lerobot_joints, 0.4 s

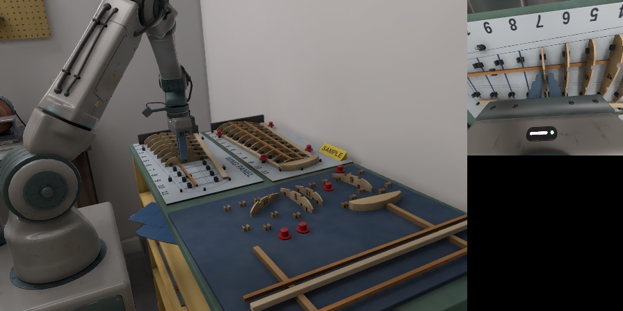R joints -15 35 42 106 -30 51 -108, 398 357 34, 0 0 -100, 1 100 0, 13. Torso joints 510. Base. Camera 161 -663 387, 34 88 -34, 92 -39 -7
{"j1.pos": -14.8, "j2.pos": 35.4, "j3.pos": 42.1, "j4.pos": 105.9, "j5.pos": -30.0, "j6.pos": 50.6, "j7.pos": -107.9, "grip.pos": 12, "t1.pos": 510.5, "forward.pos": 0.0, "left.pos": 0.0, "turn_left.pos": 0.0}

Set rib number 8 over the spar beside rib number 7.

{"j1.pos": -8.0, "j2.pos": 28.8, "j3.pos": 43.4, "j4.pos": 107.3, "j5.pos": -24.1, "j6.pos": 53.6, "j7.pos": -107.7, "grip.pos": 12, "t1.pos": 510.5, "forward.pos": 0.0, "left.pos": 0.0, "turn_left.pos": 0.0}
